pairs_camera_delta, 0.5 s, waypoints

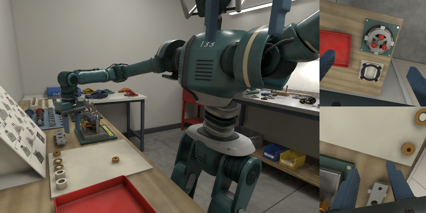R -371 94 798, -3 97 23, -48 19 -86, 41. L 128 -122 305, -3 97 22, 51 21 -83, 110. Base. Camera 379, 3 -97 -23

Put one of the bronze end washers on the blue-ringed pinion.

R: position x=-9 y=+74 z=-104 rotation rx=-0.2 ry=-0.1 rz=+0.2 | L: position x=+0 y=+0 z=+0 | base forward=+0 left=+0 turn_left=+0.0
